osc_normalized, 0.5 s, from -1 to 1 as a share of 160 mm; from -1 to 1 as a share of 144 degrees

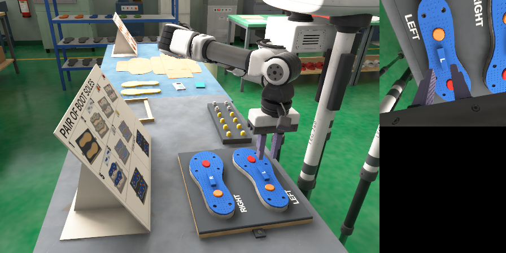R 387 328 104, 0 0 -100, 100 0 0, 26. Base. Camera 698 886 510, -17 -86 -48, -98 18 2

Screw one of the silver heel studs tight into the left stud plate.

[0.000, 0.000, 0.000, 0.000, 0.000, 0.000, 0.53, -0.293, 0.185, -0.017]
